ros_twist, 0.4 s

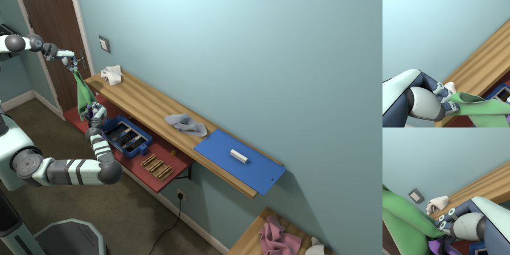R 451 -8 1181, 6 100 -2, 100 -6 0, 0, tips 14 43 103, 20 47 107, 4 36 104, -10 38 103. L 444 68 1349, 11 -15 -98, -99 -3 -10, 0, tips 12 -31 105, 18 -41 105, 3 -39 106, -11 -39 102. Base. Camera -49 -1132 2116, 53 50 -69, 69 -72 1

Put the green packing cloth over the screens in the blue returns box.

right_twist: {linear: {x: 0.000, y: 0.002, z: -0.001}, angular: {x: 0.00, y: 0.00, z: 0.00}}
right_gripper: {position: 0.021}
right_thumb: {thumb_x: -0.011, thumb_y: -0.133, thumb_z: 0.050}
right_index: {index_x: 0.010, index_y: 0.098, index_z: 0.029}
right_middle: {middle_x: -0.005, middle_y: 0.085, middle_z: 0.019}
right_ring: {ring_x: -0.004, ring_y: 0.058, ring_z: 0.003}
left_twist: {linear: {x: 0.000, y: 0.000, z: 0.000}, angular: {x: 0.00, y: 0.00, z: 0.00}}
left_gripper: {position: 0.000}
left_thumb: {thumb_x: 0.000, thumb_y: 0.000, thumb_z: 0.000}
left_index: {index_x: 0.000, index_y: 0.000, index_z: 0.000}
left_middle: {middle_x: 0.000, middle_y: 0.000, middle_z: 0.000}
left_ring: {ring_x: 0.000, ring_y: 0.000, ring_z: 0.000}
cmd_vel: {linear: {x: 0.000, y: 0.000}, angular: {z: 0.000}}
